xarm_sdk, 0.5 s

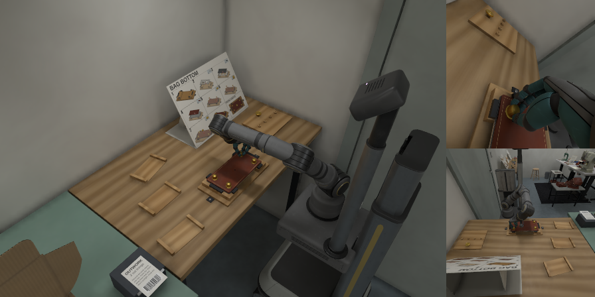R 425 101 55, 0 0 -100, -43 -90 0, 6, tips 7 31 103, 22 50 105, 6 49 104. Base. Camera -178 1008 1006, 46 -60 -65, -79 -62 1
arm.set_servo_cartesian([425.4, 101.3, 55.2, -180.0, 0.2, -25.7])
arm.set_gripper_position(59)
arm.move_thumb(6.9, 31.2, 103.0)
arm.move_index(22.0, 50.0, 105.2)
arm.move_middle(5.6, 48.8, 104.3)
base.move(0.0, 0.0, 0.0)

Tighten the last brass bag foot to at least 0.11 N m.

arm.set_servo_cartesian([425.2, 101.4, 55.1, -180.0, 0.1, -25.7])
arm.set_gripper_position(0)
arm.move_thumb(21.9, 50.2, 95.0)
arm.move_index(17.0, 36.0, 99.2)
arm.move_middle(4.8, 40.5, 100.5)
base.move(0.1, 0.0, 0.0)
